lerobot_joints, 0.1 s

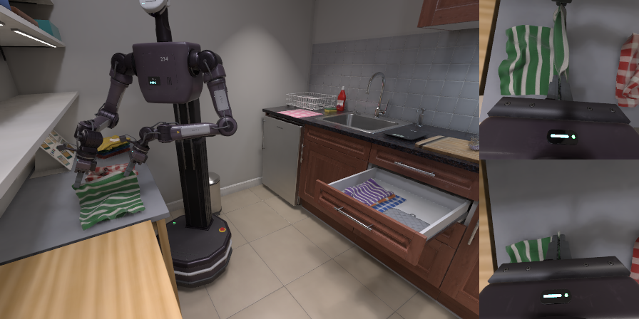R joints 8 27 -24 99 -35 -87 110, 489 -251 894, 30 -34 -89, -76 -66 0, 3. L joints 7 19 -62 106 -8 -57 27, 358 -111 895, 39 -45 -81, -76 -65 0, 3. Torso joints 856. Base. Camera 1168 614 1356, -90 -21 -39, -22 98 -2
{"right_j1.pos": 7.5, "right_j2.pos": 27.4, "right_j3.pos": -24.0, "right_j4.pos": 99.5, "right_j5.pos": -35.4, "right_j6.pos": -86.6, "right_j7.pos": 109.8, "right_grip.pos": 3, "left_j1.pos": 7.2, "left_j2.pos": 18.9, "left_j3.pos": -61.7, "left_j4.pos": 105.9, "left_j5.pos": -8.4, "left_j6.pos": -56.9, "left_j7.pos": 26.5, "left_grip.pos": 3, "t1.pos": 856.2, "forward.pos": 0.0, "left.pos": 0.0, "turn_left.pos": 0.0}

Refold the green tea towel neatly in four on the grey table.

{"right_j1.pos": 12.3, "right_j2.pos": 25.0, "right_j3.pos": -27.3, "right_j4.pos": 94.6, "right_j5.pos": -34.4, "right_j6.pos": -88.2, "right_j7.pos": 109.2, "right_grip.pos": 1, "left_j1.pos": 5.1, "left_j2.pos": 18.5, "left_j3.pos": -54.6, "left_j4.pos": 105.3, "left_j5.pos": -16.7, "left_j6.pos": -55.4, "left_j7.pos": 28.5, "left_grip.pos": 2, "t1.pos": 856.2, "forward.pos": 0.0, "left.pos": 0.1, "turn_left.pos": 0.0}
